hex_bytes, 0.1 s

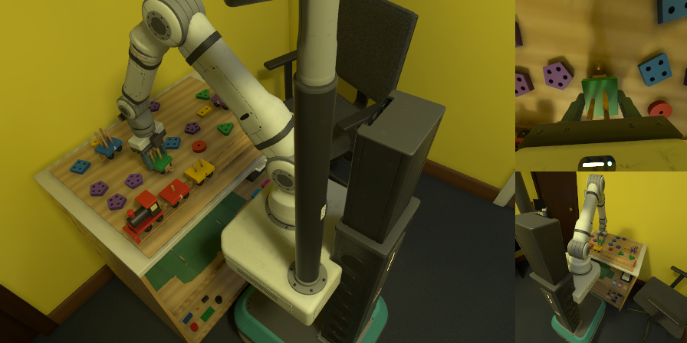R -399 804 802, -1 100 0, 48 0 88, 59. Base. Camera 1620, -6 74 67, 100 9 0

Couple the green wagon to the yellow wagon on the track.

78C85B7767FE80092E8C4800800800
